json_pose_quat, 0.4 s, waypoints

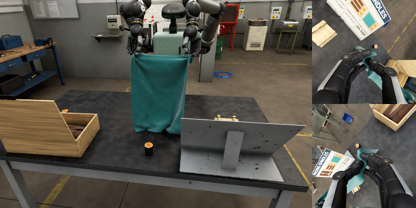R 705 -137 425, 54 1 -84, -59 -70 -39, 3, tips 0 -8 144, 23 0 143, 0 13 147, -23 1 144. L 703 143 419, 53 0 -85, 60 -71 38, 3, tips 0 12 144, 23 8 142, 0 -9 147, -23 2 145. Base. Camera 1697 138 666, -87 -15 -46, -16 99 -3
{"right": {"position": [0.705, -0.137, 0.425], "rotation": [0.113, -0.886, 0.368, -0.258], "gripper": 0.003, "thumb": [0.000, -0.008, 0.144], "index": [0.023, 0.000, 0.143], "middle": [0.000, 0.013, 0.147], "ring": [-0.023, 0.001, 0.144]}, "left": {"position": [0.703, 0.143, 0.419], "rotation": [0.107, 0.888, 0.368, 0.254], "gripper": 0.003, "thumb": [0.000, 0.012, 0.144], "index": [0.023, 0.008, 0.142], "middle": [0.000, -0.009, 0.147], "ring": [-0.023, 0.002, 0.145]}, "base": [0.000, 0.000, 0.000]}

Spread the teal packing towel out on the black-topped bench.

{"right": {"position": [0.721, -0.135, 0.423], "rotation": [0.113, -0.886, 0.369, -0.259], "gripper": 0.000, "thumb": [0.000, 0.005, 0.137], "index": [0.023, 0.000, 0.144], "middle": [0.000, 0.001, 0.143], "ring": [-0.023, 0.000, 0.143]}, "left": {"position": [0.718, 0.146, 0.419], "rotation": [0.106, 0.888, 0.367, 0.256], "gripper": 0.000, "thumb": [0.000, -0.008, 0.134], "index": [0.023, 0.010, 0.141], "middle": [0.000, 0.004, 0.142], "ring": [-0.023, 0.010, 0.141]}, "base": [-0.015, -0.002, 0.000]}
